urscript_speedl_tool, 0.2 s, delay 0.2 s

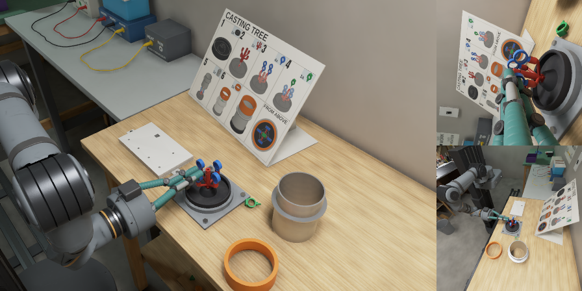R -47 624 611, 76 1 65, 56 51 -66, 4. Base. Camera 1575, 0 66 75, 100 -1 0

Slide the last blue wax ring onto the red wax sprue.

speedl(in_tool([0.000, 0.000, 0.000, 0.00, 0.00, 0.00]), a=5)
rq_move(255)
set_base([0.000, 0.000, 0.00])
